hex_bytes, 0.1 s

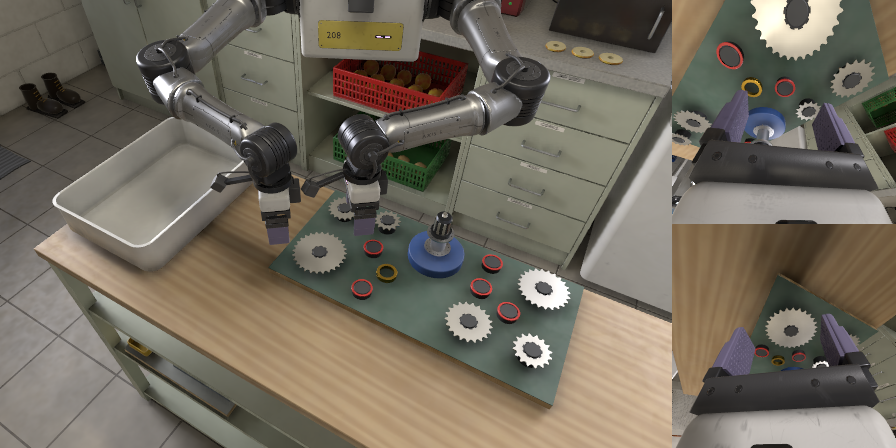R -114 663 645, 0 100 0, -14 0 99, 83. L 48 663 668, 0 100 0, -14 0 99, 81. Base. Camera 813, 0 72 69, 100 0 0

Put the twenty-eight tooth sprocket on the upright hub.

7ED7FF8EC8008008006A380F8018EF8008008006A3800800800
